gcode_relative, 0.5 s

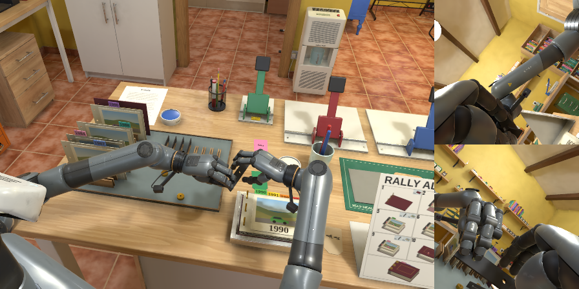R 645 -63 174, 0 73 -68, 2 68 73, 36, tips 16 20 124, 26 73 125, 6 73 125, -13 41 66. L 582 -52 176, 36 -72 -59, 7 65 -76, 0, tips 17 -41 123, 24 -55 124, 6 -54 124, -14 -43 56. Base. Camera 12 -329 870, 66 37 -65, 50 -86 3

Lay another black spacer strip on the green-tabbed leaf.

T1 G91 G1 X0.0 Y0.0 Z0.0 A0.0 B0.0 C0.0 S17.3
T1 M100 (thumb) 0.0 11.3 0.0
T1 M100 (index) -0.3 -8.1 0.0
T1 M100 (middle) 0.0 -9.1 0.5
